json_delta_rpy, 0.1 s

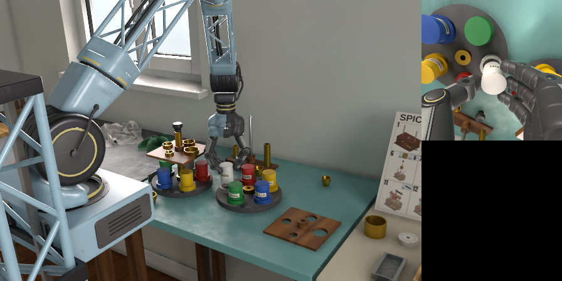R 682 67 109, -1 1 -100, -55 83 2, 38, tips 0 -28 176, 30 22 177, 0 33 179, -30 22 177. Camera -401 -733 713, 73 58 -36, 61 -79 -5

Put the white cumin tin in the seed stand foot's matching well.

{"arm": {"position": {"x": 0.3, "y": 0.1, "z": -0.4}, "grip": 0.15, "index": {"index_x": 0.0, "index_y": 1.0, "index_z": 0.0}}}
